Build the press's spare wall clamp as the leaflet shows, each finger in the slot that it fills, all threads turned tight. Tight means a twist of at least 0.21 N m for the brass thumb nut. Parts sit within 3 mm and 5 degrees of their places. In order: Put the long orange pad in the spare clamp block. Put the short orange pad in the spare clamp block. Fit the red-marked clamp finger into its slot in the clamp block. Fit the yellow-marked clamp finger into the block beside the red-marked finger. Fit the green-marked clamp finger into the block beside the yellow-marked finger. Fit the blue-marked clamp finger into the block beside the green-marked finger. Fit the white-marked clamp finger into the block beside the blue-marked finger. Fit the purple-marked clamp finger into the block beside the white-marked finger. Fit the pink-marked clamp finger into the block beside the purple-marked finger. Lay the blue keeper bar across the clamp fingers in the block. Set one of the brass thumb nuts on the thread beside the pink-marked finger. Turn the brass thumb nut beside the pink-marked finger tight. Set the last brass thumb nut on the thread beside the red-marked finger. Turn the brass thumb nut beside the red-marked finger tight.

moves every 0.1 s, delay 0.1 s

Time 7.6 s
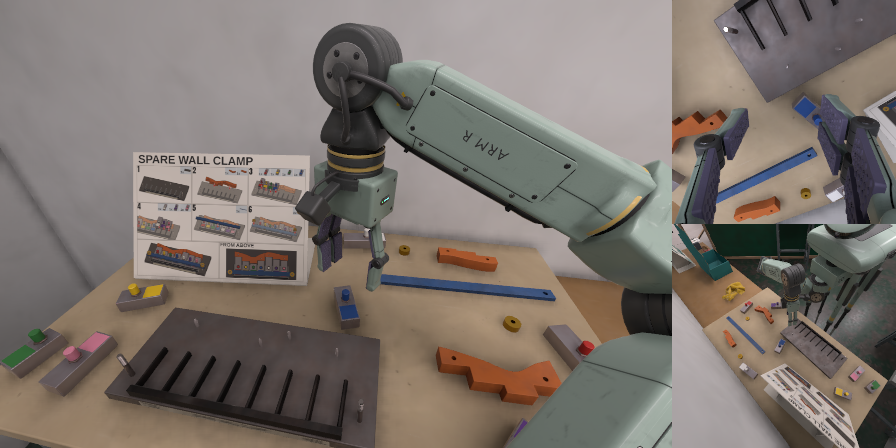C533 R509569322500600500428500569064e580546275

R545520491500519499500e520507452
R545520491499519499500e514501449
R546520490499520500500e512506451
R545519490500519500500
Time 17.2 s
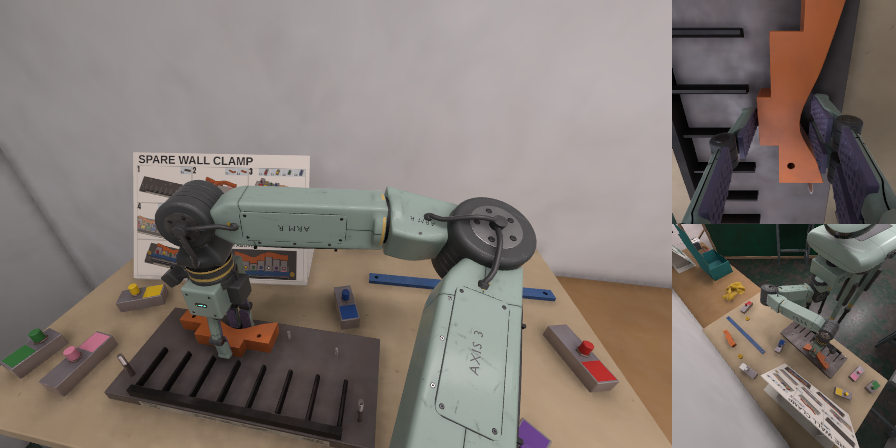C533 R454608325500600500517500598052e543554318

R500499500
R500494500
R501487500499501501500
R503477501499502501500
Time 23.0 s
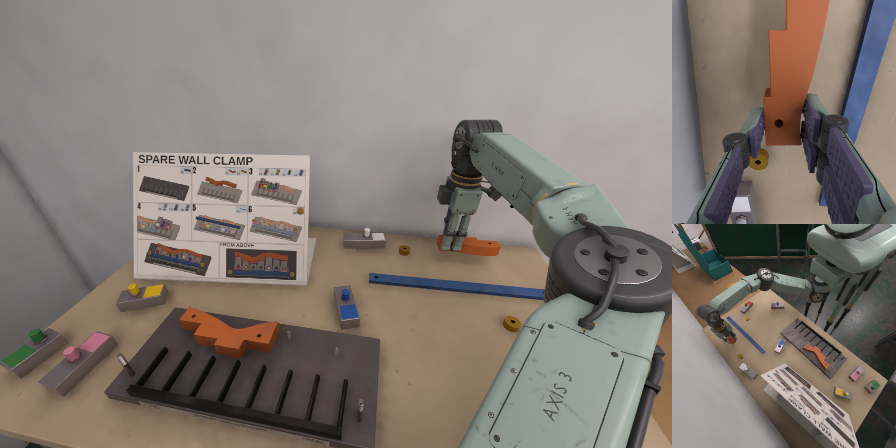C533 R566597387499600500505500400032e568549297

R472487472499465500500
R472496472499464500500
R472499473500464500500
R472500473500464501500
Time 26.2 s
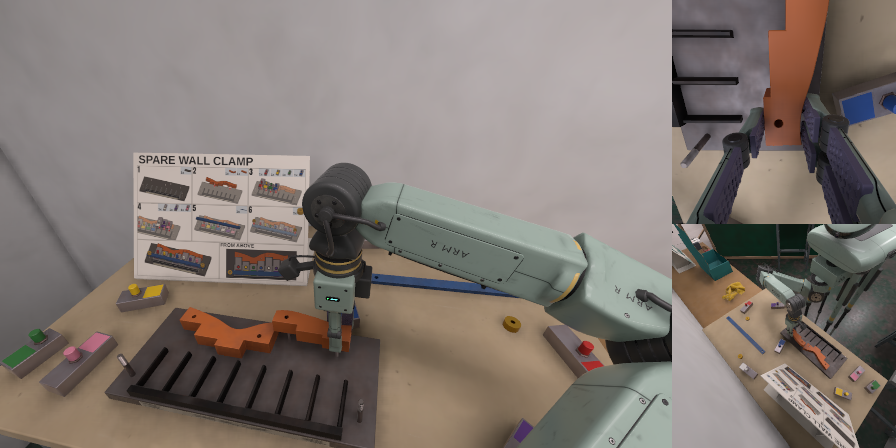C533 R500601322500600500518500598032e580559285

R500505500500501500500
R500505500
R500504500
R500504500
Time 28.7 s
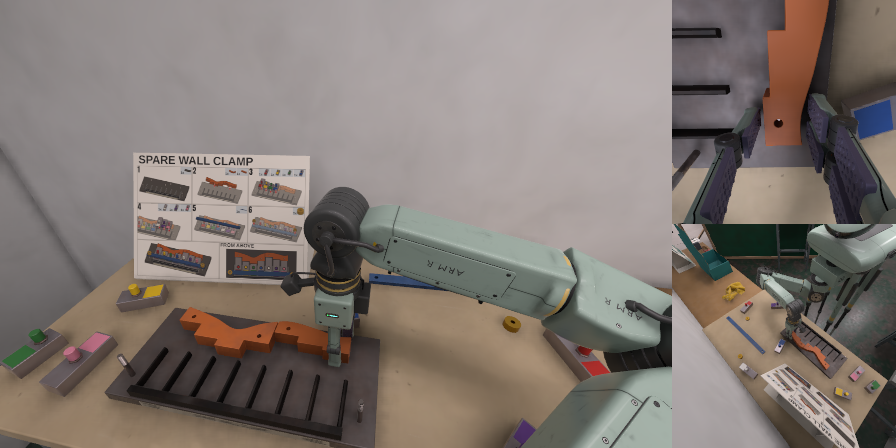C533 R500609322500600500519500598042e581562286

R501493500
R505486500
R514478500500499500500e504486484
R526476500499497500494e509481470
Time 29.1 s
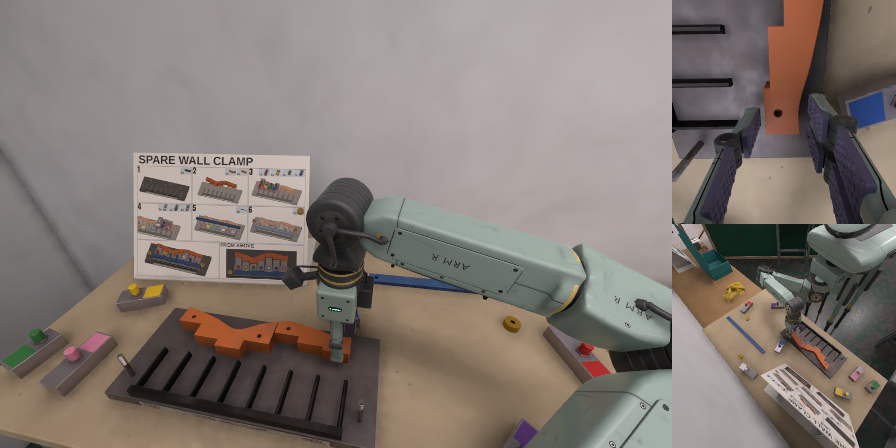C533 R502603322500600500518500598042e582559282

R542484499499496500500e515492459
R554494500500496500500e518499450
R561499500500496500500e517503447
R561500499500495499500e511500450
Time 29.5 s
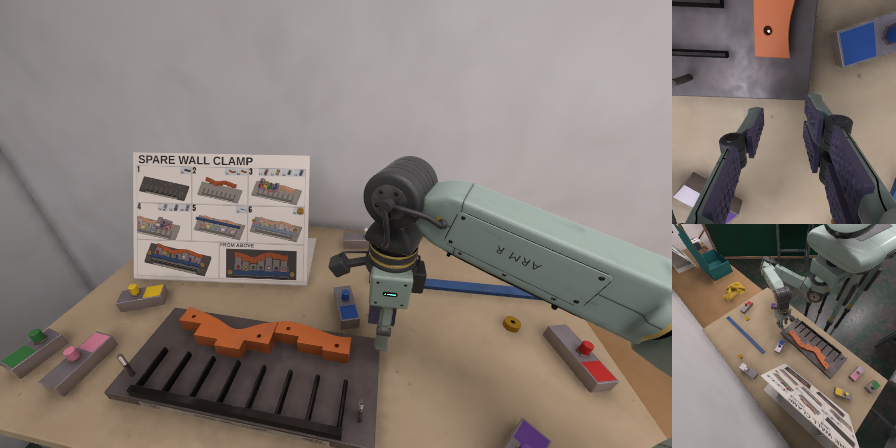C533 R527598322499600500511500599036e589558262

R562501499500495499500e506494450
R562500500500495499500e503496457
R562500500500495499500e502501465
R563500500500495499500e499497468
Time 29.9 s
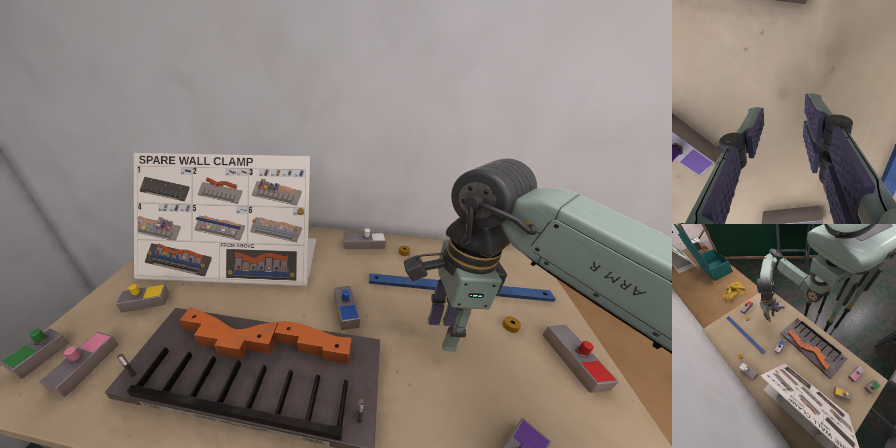C533 R551598322499600500504500600036e591557243

R563500500500496499500e499499475
R563500500500495499500e501506483
R562501500500495499500e499499486
R563501500500495499500e497493490
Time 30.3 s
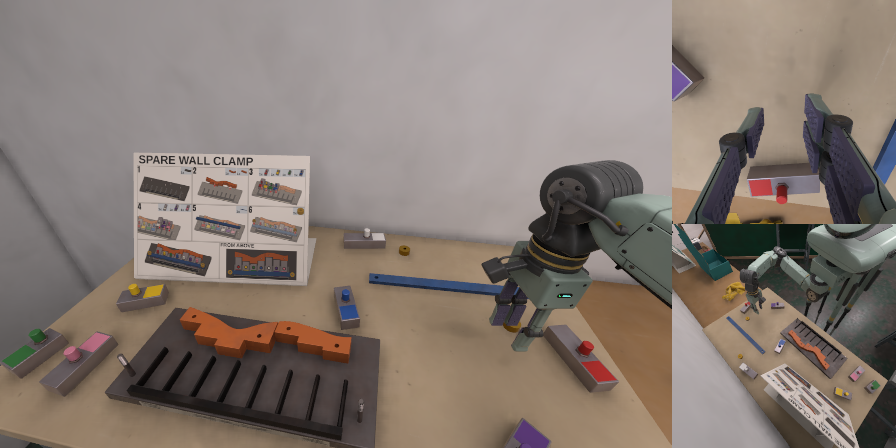C533 R581599322499600500496500600036e591558235

R560499500501495499500e499498496
R557500501501496499500
R546501501500497499500
R531502501500498498500
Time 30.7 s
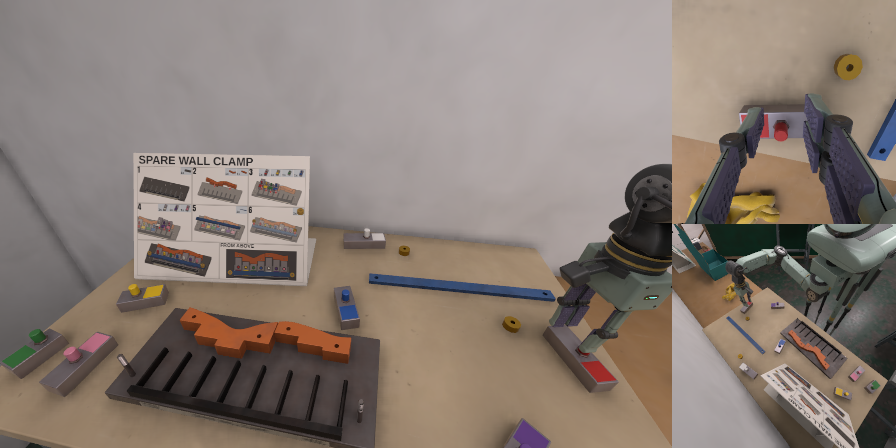C533 R604599322499600500490500600036e591558234

R516505501
R505506501500499499500
R501504501
hold
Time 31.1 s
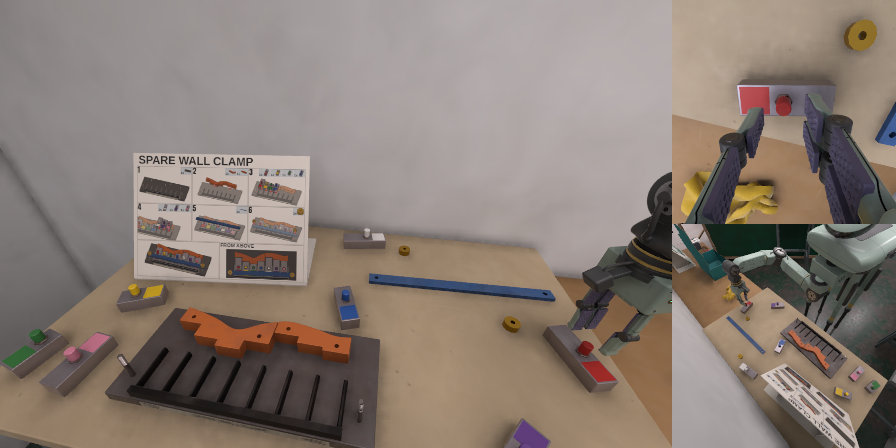C533 R606601322500600500489500599036e592560235

hold
R499503500
R499507500
R500514500
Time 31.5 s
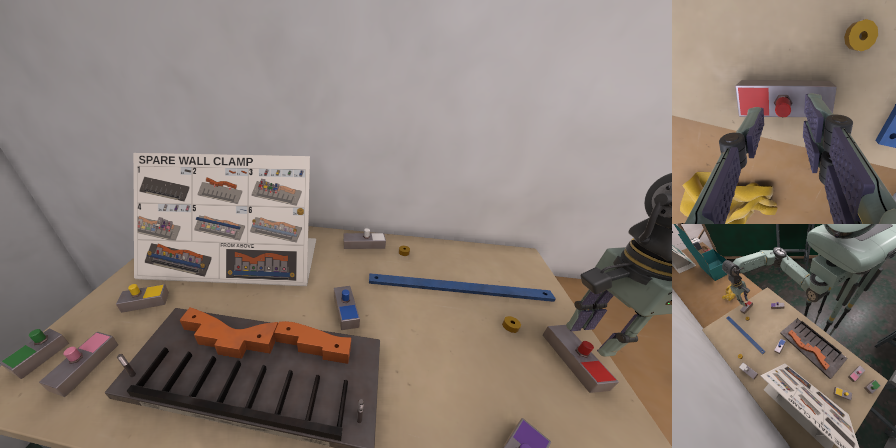C533 R606602322500600500489500599036e592560234

R500520500
R500518499499501500500
R500510500
R499505500
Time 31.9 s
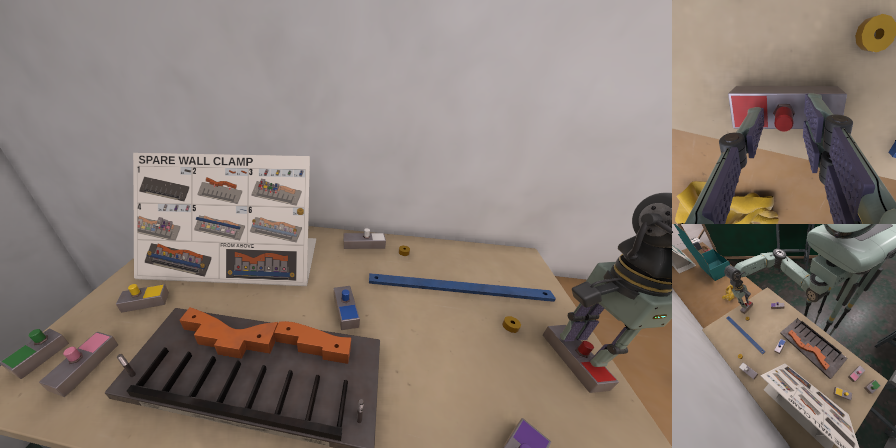C533 R606609322500600499490501600036e593563234

R500503500500500500464
hold
R500500500
hold
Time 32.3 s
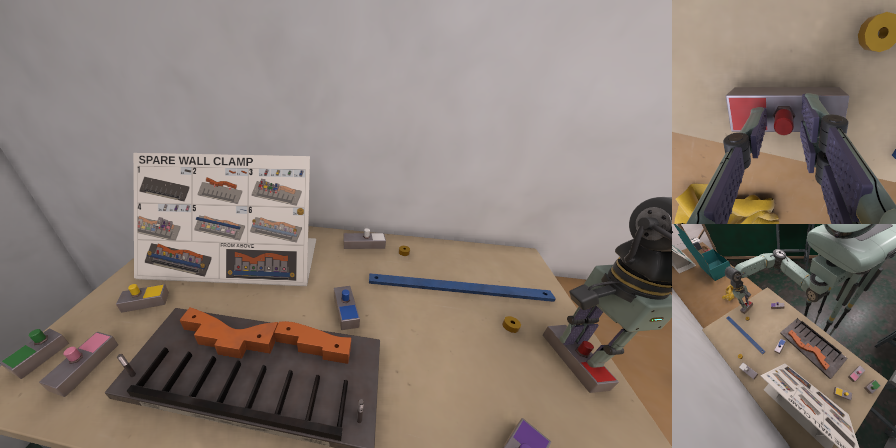C533 R606609321500600499490501600024e593564234

hold
hold
R500499500
R500495500
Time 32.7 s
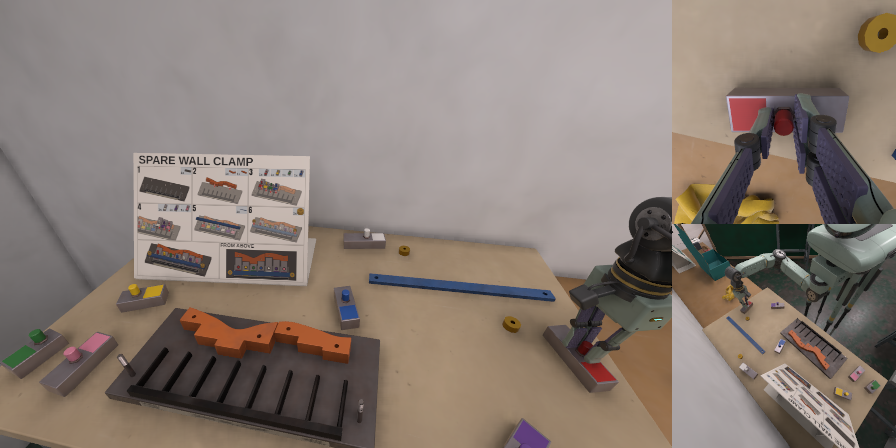C533 R606609321500600499490501600018e593564234

R498489500
R491474500
R482462500
R466460500501501499500
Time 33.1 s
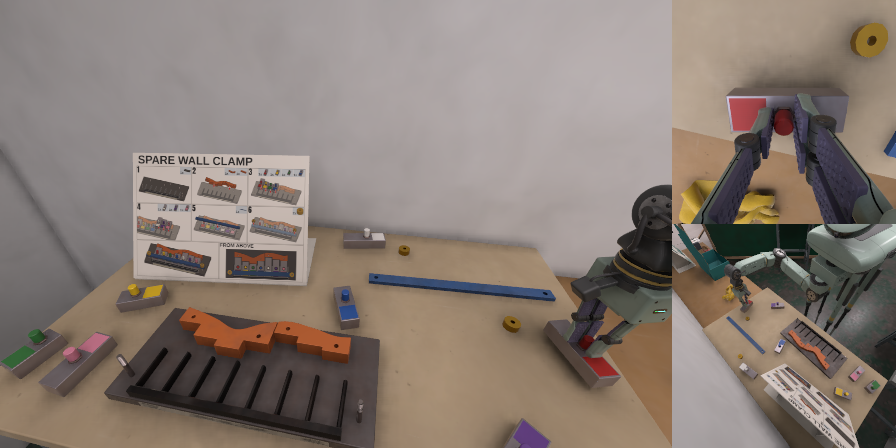C533 R602601321500600499490501600018e591559234

R453472499501502500500
R445484499500503500500
R442493499
R441497499500502501500
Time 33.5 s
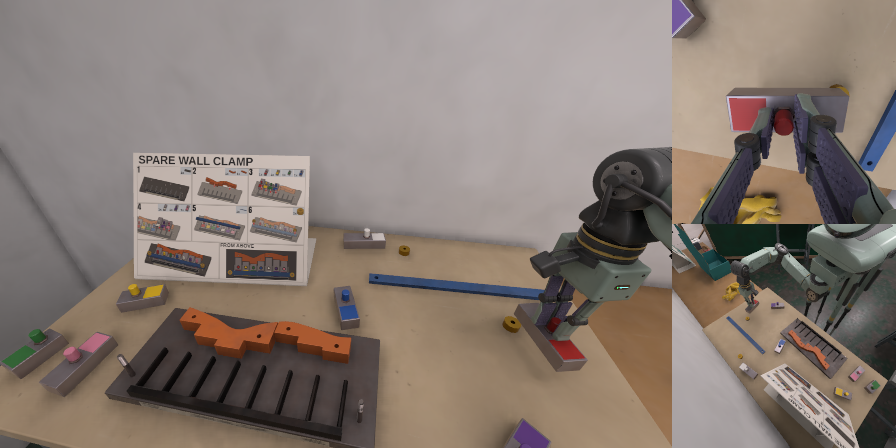C533 R577594321501600500494501600018e590553234

R440497499500503501500
R439497499500503501500e495485509
R439497499500503500500e494483513
R440497498500503500500e496489519
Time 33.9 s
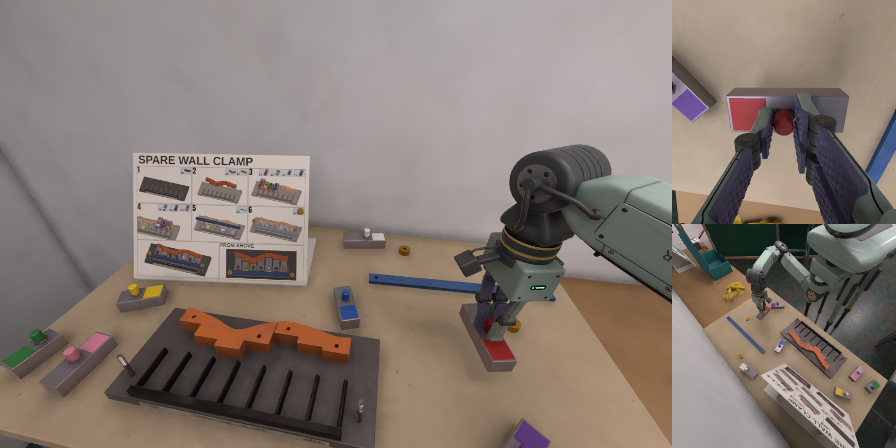C533 R554594320501600499498501600018e587547238

R440497499500502501500e500499528
R440497500500502501500e500501535
R439497500501503501500e498501541
R440497499501503501500e493498544
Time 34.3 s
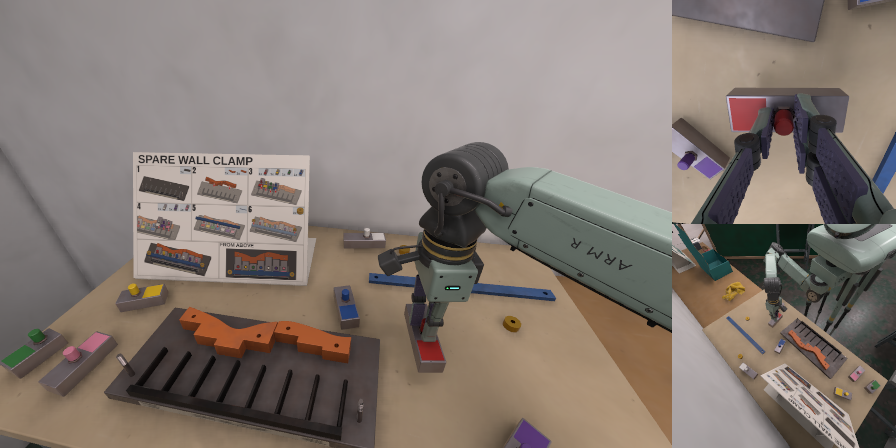C533 R528594320501600500502500600018e587546252

R439498499500502501500e490498549
R441498499500502501500e486503555
R440497499500503501500e480500556
R440497499500503501500e474499557
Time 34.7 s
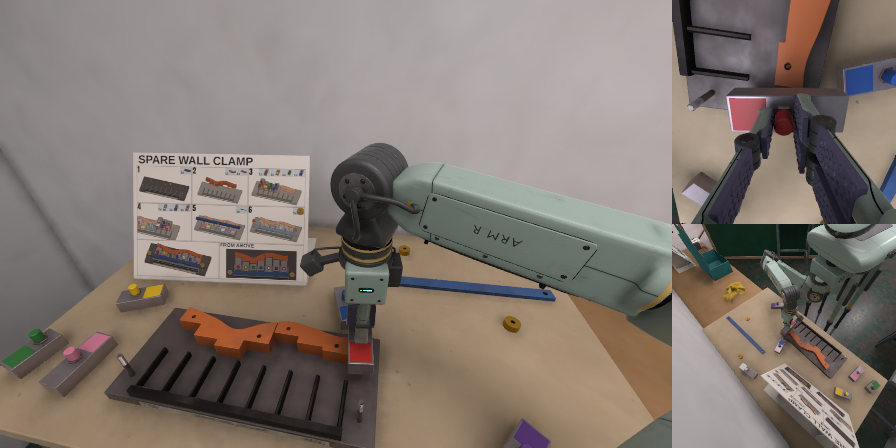C533 R499594319500600499506501600018e580546275

R439497499500503500500e468501560
R440497500501502500500e462500556
R439497500501502501500e457503554
R440497499500503501500e453499547
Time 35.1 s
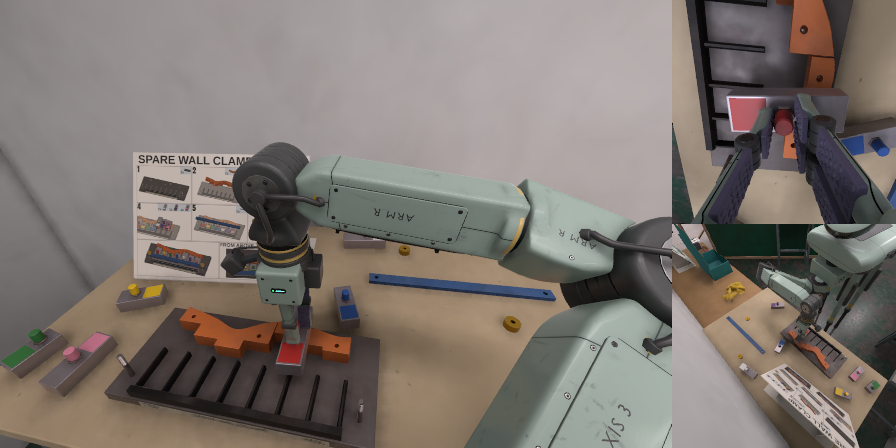C533 R473594318501600500510500600018e563546300

R441497499500503501500e449503545
R440497499501502501500e446502539
R441497499501502501500e443507535
R442497500500503501500e443504528
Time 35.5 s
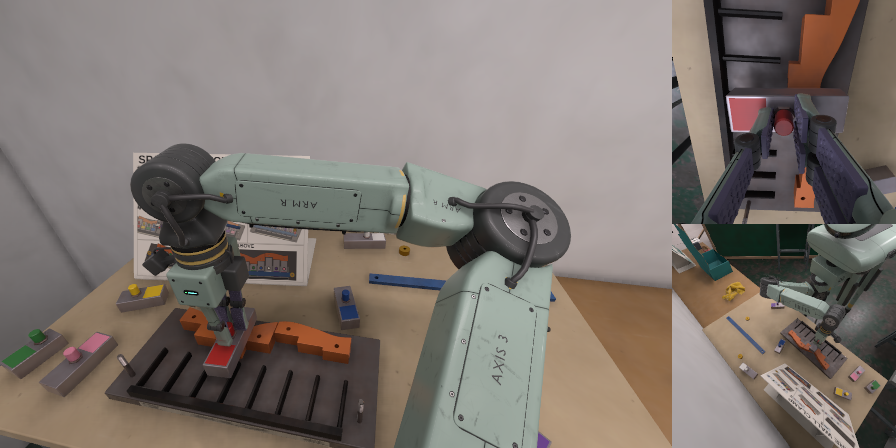C533 R451594318501600500513500599018e540547317

R444497500500503501500e445497519
R455497499e457494510
R468498499501501501500e470496505
R482501501e484498502
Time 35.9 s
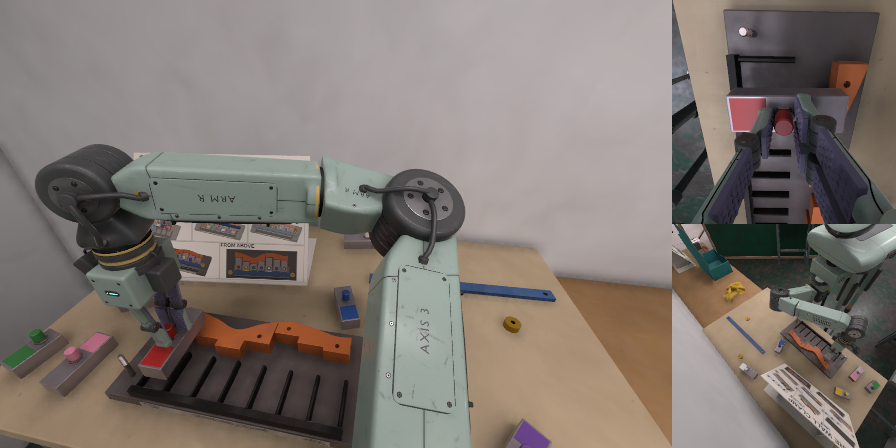C533 R431594317500600500516500599018e520546323

R494503501
R500502501
hold
hold
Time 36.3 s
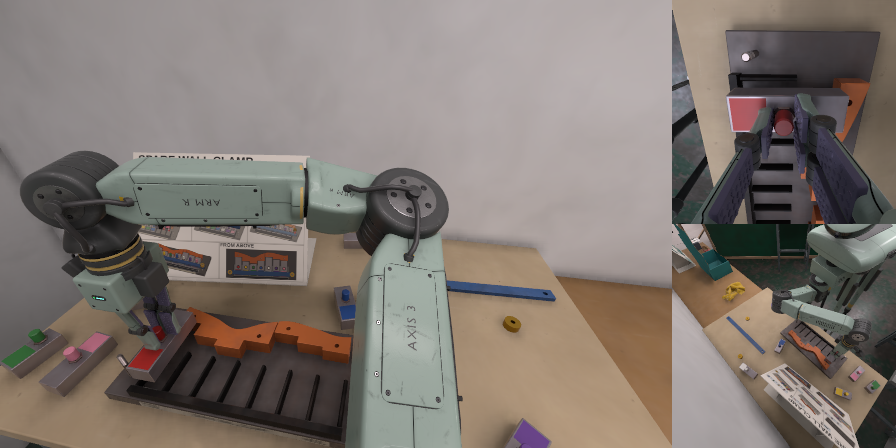C533 R429596317500600500516500599018e519547323

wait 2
R500497499499501499500
R500499499
R500501499
R500502500
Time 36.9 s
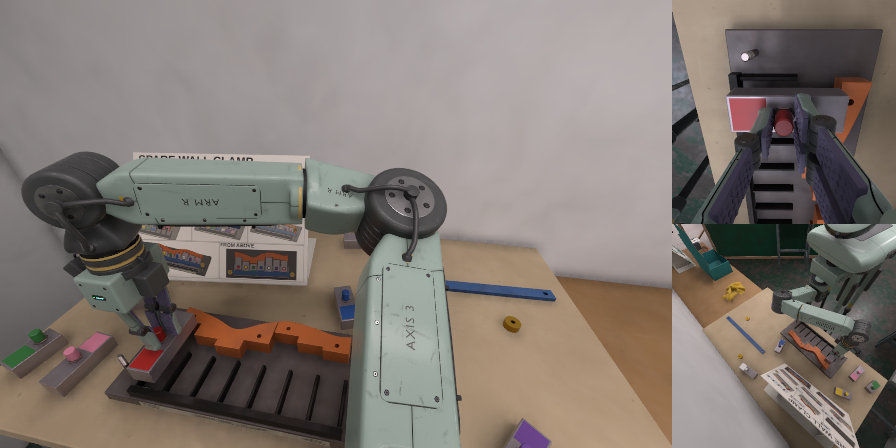C533 R429597317501600499517501599018e518547323

R500502500
R500502500
R500503500
R500503500
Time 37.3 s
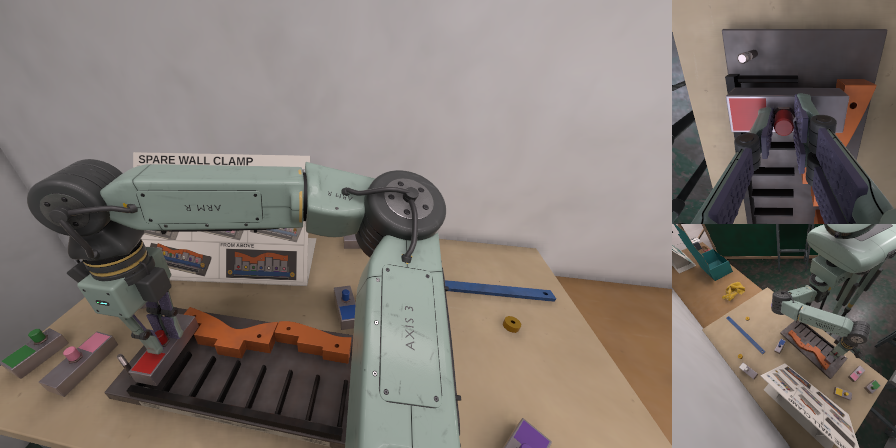C533 R429599317501600499517501599018e518548324

R500502500
R500502500
R500502500
R500502500
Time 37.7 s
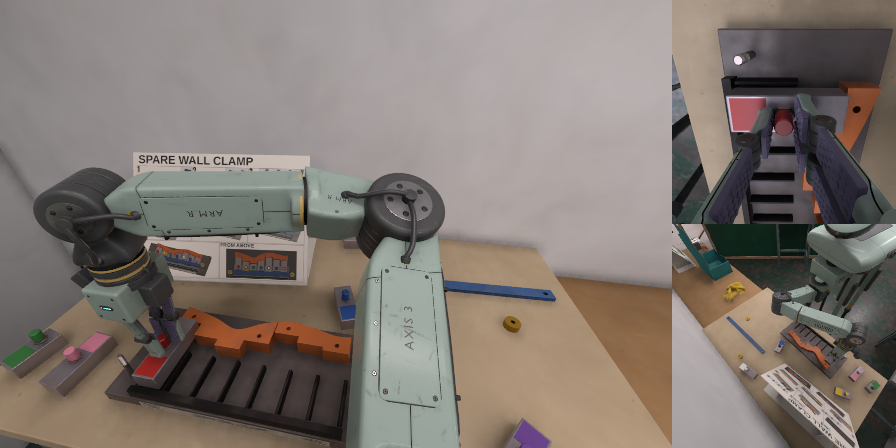C533 R429602317501600499517501599018e518549324

R501502500
R501503500
R500503500
R500501500
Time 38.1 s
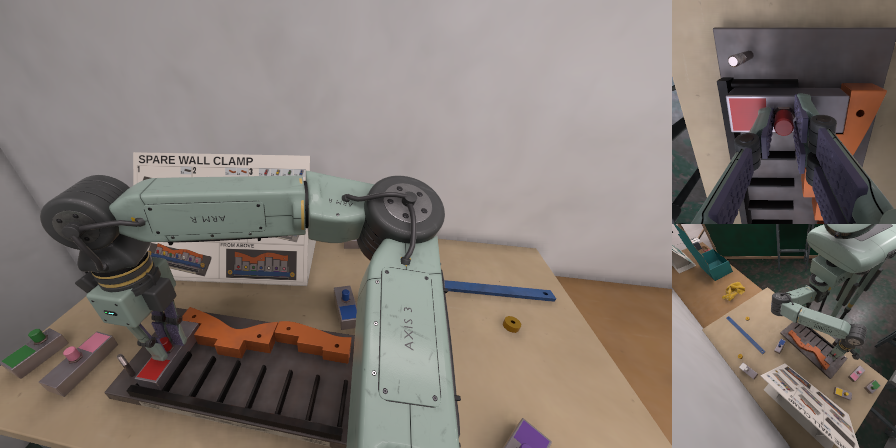C533 R429604317501600499517501598018e519550325

hold
hold
R500501499500500500510
hold
hold
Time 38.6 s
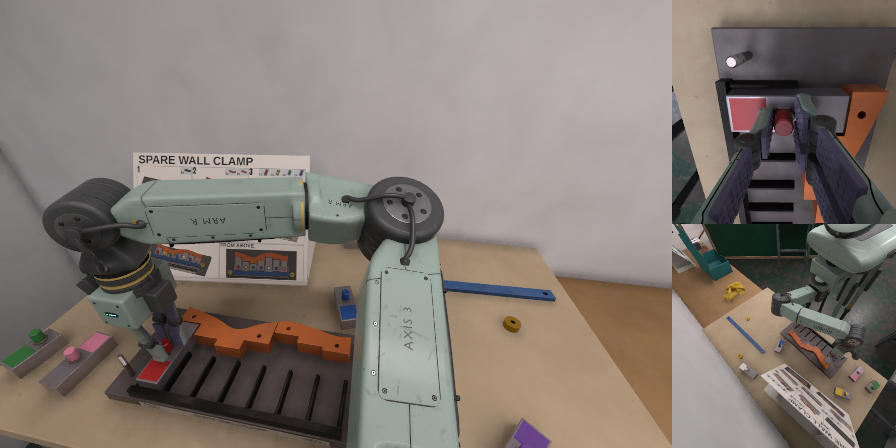C533 R429605317500600499517501598021e519550325

hold
R500497501
R500493501
R498485502500497500500
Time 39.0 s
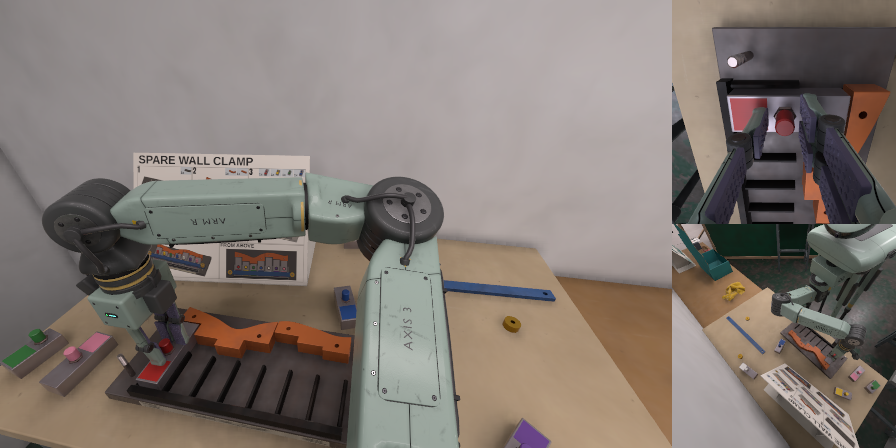C533 R429604317500600499517501598028e518550325

R496475504500492500500
R491475509500485500508
R485483514500477500500
R480493519500470500500
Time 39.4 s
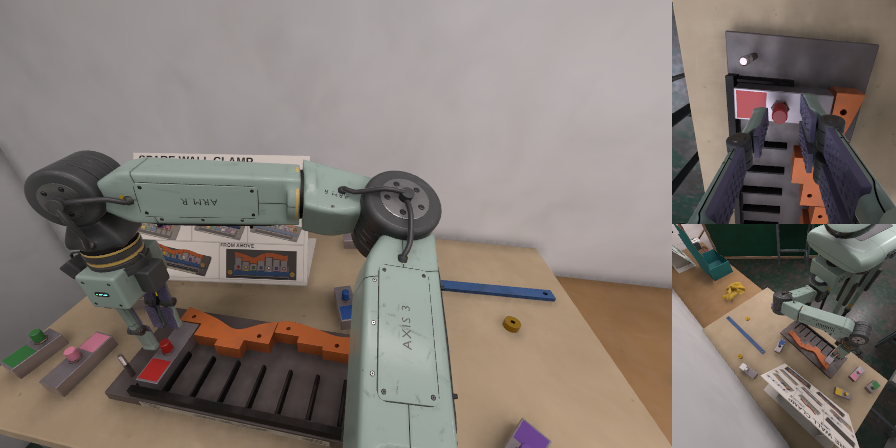C533 R425594321500600499495501600033e514549325

R478498521500467500500
R477500522501465501500
R477501522501465501500
R477501522501465500500
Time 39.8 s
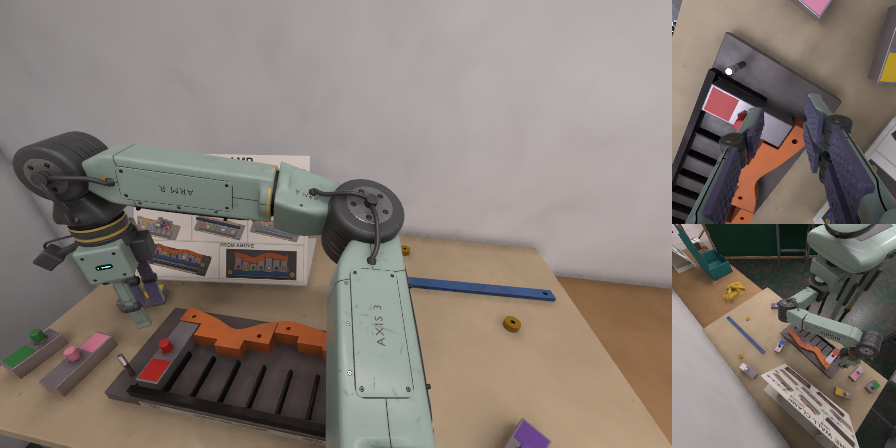C533 R417593329500600499453501588036e503554327

R477500522501464500500
R478500521501465501500
R478500522501465501500
R477500522501465500500
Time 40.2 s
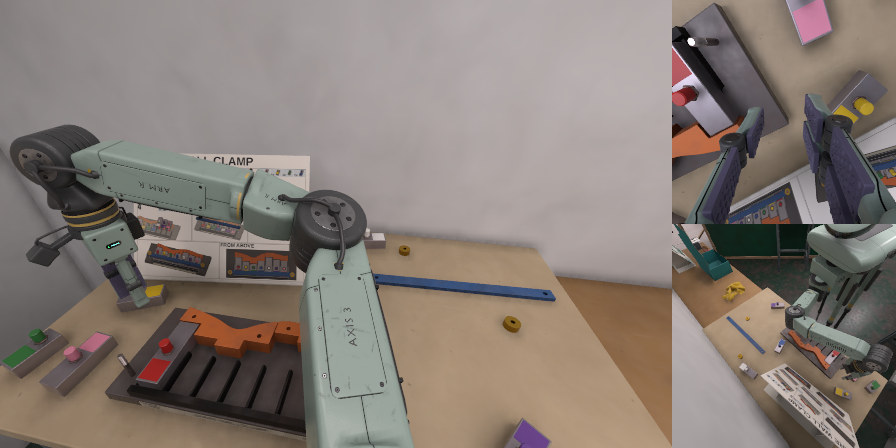C533 R407593339500600499415500553036e491557327

R477500522501465500500
R477501521501465500500
R478502521501466500500
R481506518501470501500
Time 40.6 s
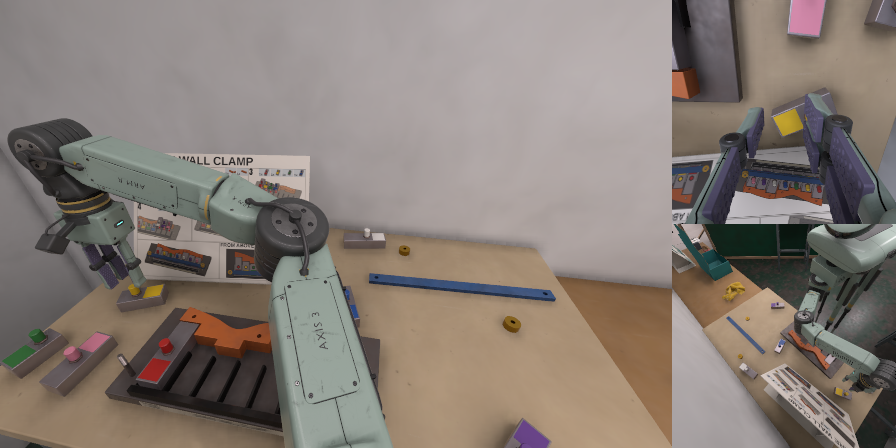C533 R397593348501600499400501503036e478559325

R485513515501477501500
R491517510501485501500
R496514504
R499508501501498500500
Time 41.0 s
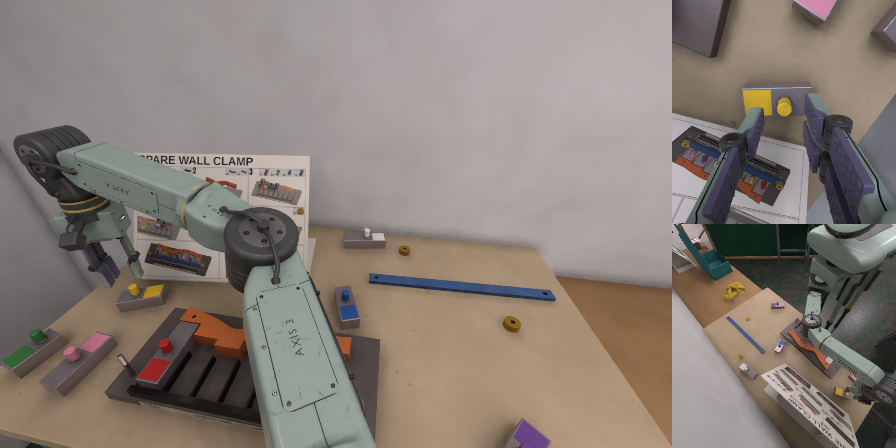C533 R391599353500600500404500473036e473562324

hold
hold
R500500500
hold
R500502501
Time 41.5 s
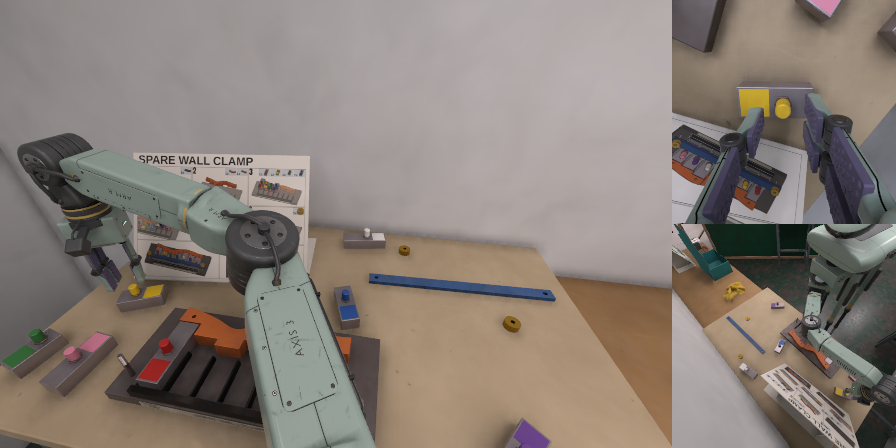C533 R391600353500600500404500473036e473562324

R500504501
R500510502
R501517501
R501519501
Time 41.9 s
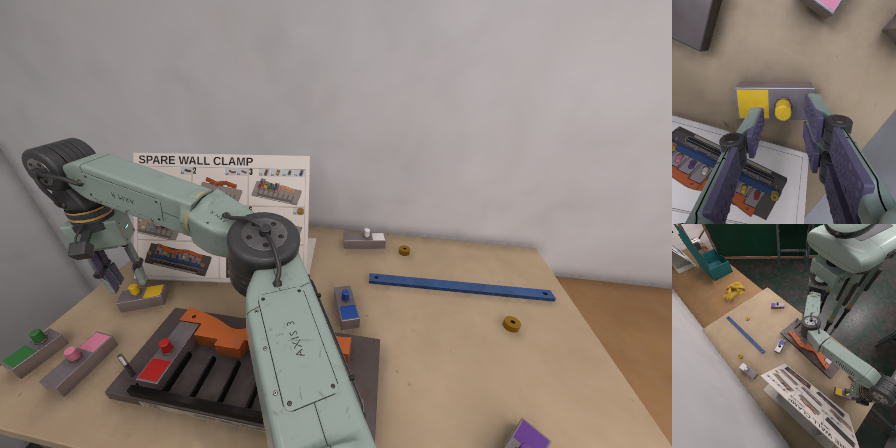C533 R391605354500600500404500473036e474564325

R500514501500500501500
R500508500
R500504499
R500502500500500500464
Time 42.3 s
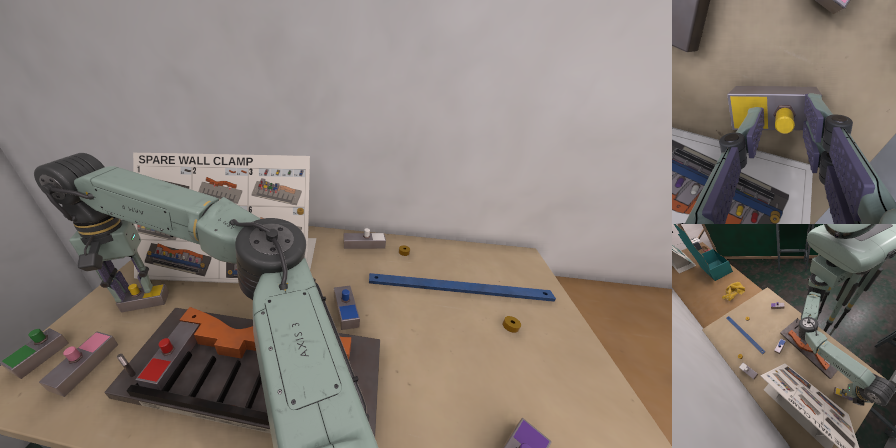C533 R391609354500600500404500473036e476567326

R500500500
hold
hold
hold
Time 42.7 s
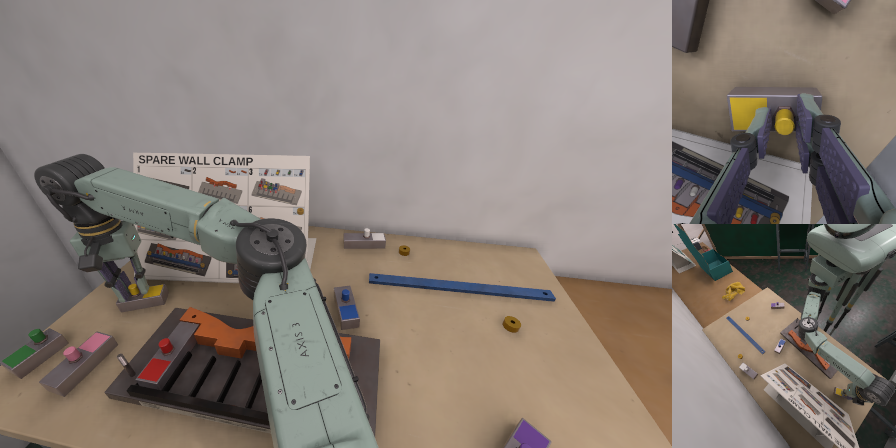C533 R391609354499600501404500473016e476567326

hold
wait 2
R500499500
R500495500
R502483498499503500500
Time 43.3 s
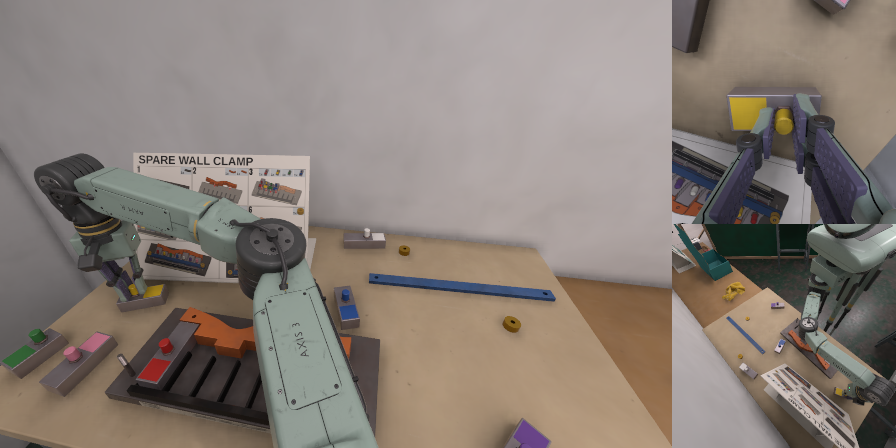C533 R391609354500600500404500473016e475566326

R505467495500507500500
R512455490501514500500
R519449484500522500500
R525454481500529500500
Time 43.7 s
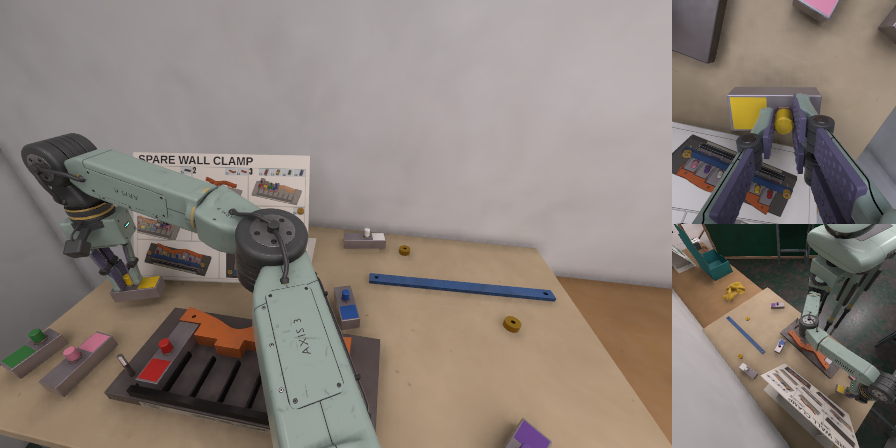C533 R396593350499600500400499493016e479558325

R529464477500534500500
R530479476500535500500
R530490477499535499500e534495503
R530496477499535499500
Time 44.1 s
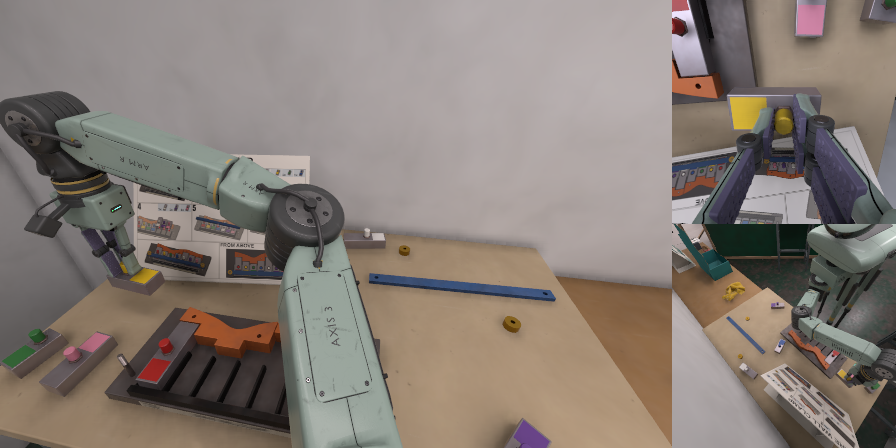C533 R409583340499600501410499543016e493552326

R530498476499535500500
R531498475499536500500
R530497475499536500500
R530498476499536499500
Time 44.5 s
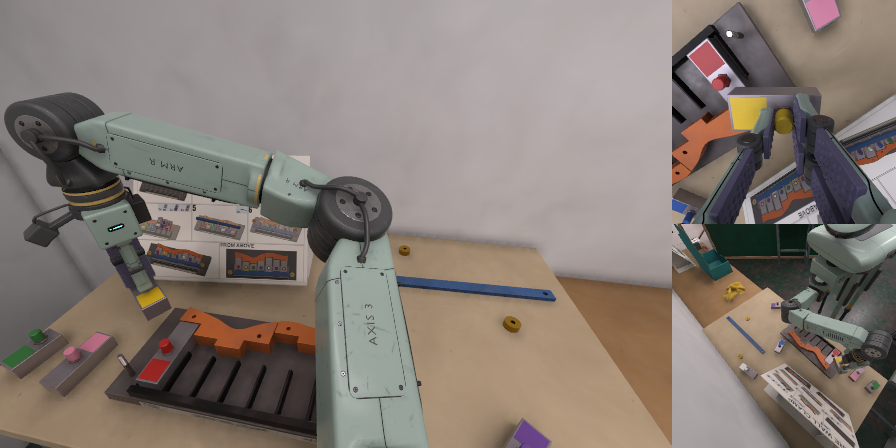C533 R422583330499600501444499583015e508549325

R530498476499535499500
R530502476499535500500
R529508477499534500500
R525517480499530500500
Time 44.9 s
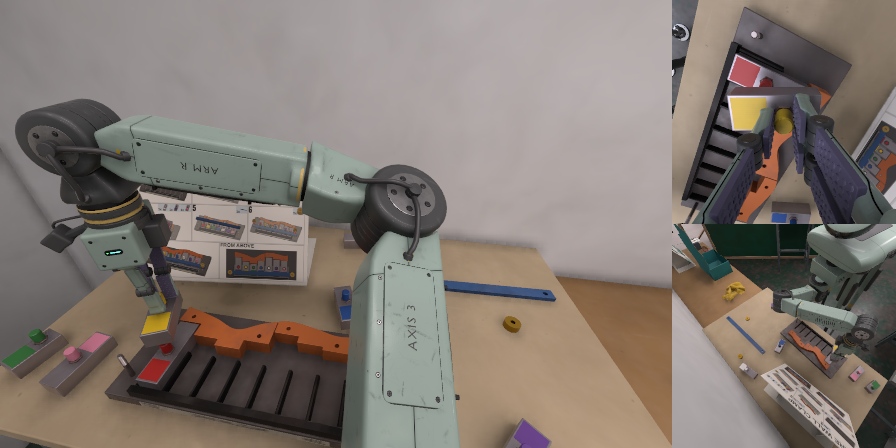C533 R434585320499600501491499600015e523544321

R519524485499523500500e521511500
R512522491499515499500e511521507
R505515496
R502506498500502500500
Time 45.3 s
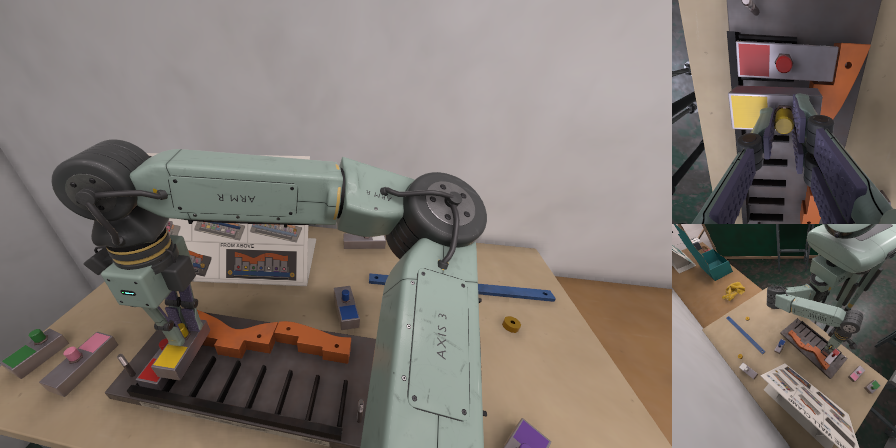C533 R440594315500600500516500599015e529549322

hold
R500498500
hold
hold
